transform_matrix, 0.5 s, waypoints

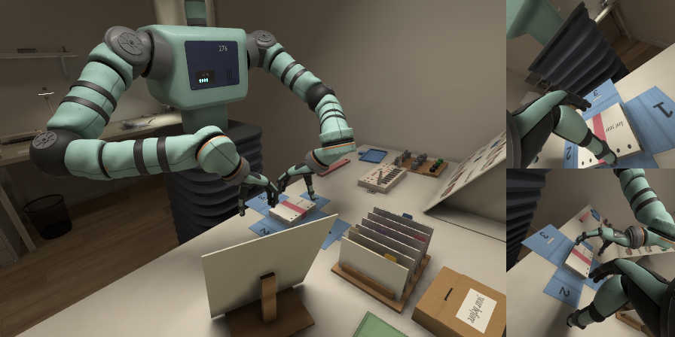R 377 -125 93, 0 0 -100, 26 97 0, 68, tips 13 -1 105, 18 79 105, 4 80 105. L 376 36 62, -4 1 -100, 96 29 -4, 81, tips 12 8 104, 17 -86 105, 3 -89 105. Base. Camera 748 -455 422, -69 60 -41, 68 73 -6
right matrix: -0.966 0.257 0.000 0.377 0.257 0.966 0.000 -0.125 0.000 0.000 -1.000 0.093; gripper: 0.068; thumb: 0.013 -0.001 0.105; index: 0.018 0.079 0.105; middle: 0.004 0.080 0.105
left matrix: -0.291 0.956 -0.040 0.376 0.956 0.292 0.008 0.036 0.019 -0.036 -0.999 0.062; gripper: 0.081; thumb: 0.012 0.008 0.104; index: 0.017 -0.086 0.105; middle: 0.003 -0.089 0.105
base: 0.000 0.000 0.000

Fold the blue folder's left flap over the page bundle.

right matrix: -0.966 0.257 0.000 0.377 0.257 0.966 -0.001 -0.124 -0.001 -0.001 -1.000 0.092; thumb: 0.013 -0.002 0.105; middle: 0.003 0.080 0.105
left matrix: -0.764 0.643 -0.060 0.379 0.644 0.752 -0.141 0.068 -0.045 -0.146 -0.988 0.067; gripper: 0.068; thumb: 0.012 0.002 0.105; index: 0.017 -0.080 0.105; middle: 0.003 -0.081 0.106
base: 0.000 -0.001 0.000
